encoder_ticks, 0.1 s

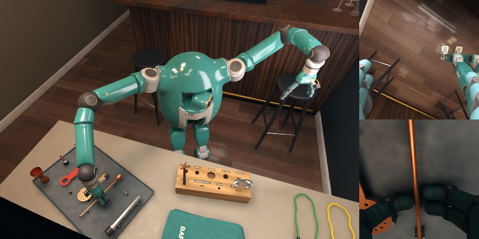R joints 92 82 -116 72 -66 55 138, 475 -559 15, 7 -6 -100, 74 67 1, 11, tips 0 -15 129, 12 13 131, -12 14 130. L joints 69 126 -45 112 -58 100 -77, 259 479 309, 0 0 -100, 0 -100 0, 126, tips 0 75 145, 12 -74 147, -12 -74 147. Torso joints 484. Base. Camera 929 -244 1048, -64 12 -76, 19 98 -1
3092,2982,729,2866,1294,2672,3614,11,0,-15,129,12,13,131,-12,14,130,2832,3487,1537,3317,1392,3183,1175,126,0,75,145,12,-74,147,-12,-74,147,484,0,0,2048

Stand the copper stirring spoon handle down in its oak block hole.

3092,2982,729,2866,1294,2672,3614,4,0,-12,129,12,8,131,-12,9,130,2832,3487,1537,3317,1392,3183,1175,126,0,75,145,12,-74,147,-12,-74,147,484,0,0,2048
